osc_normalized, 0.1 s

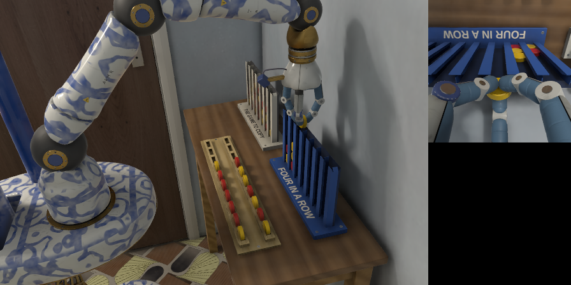R 607 9 964, 1 0 -100, 50 87 0, 7, tips 0 -11 145, 8 3 144, -13 8 146. Base. Camera 287 -728 1425, 12 83 -54, 98 -20 -9

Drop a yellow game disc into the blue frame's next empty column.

[0.001, 0.000, -0.007, 0.000, 0.000, 0.000, 1.00, 0.000, 0.000, 0.000, 0.012, 0.003, 0.008, -0.019, 0.013, 0.009, 0.000, 0.000, 0.000]
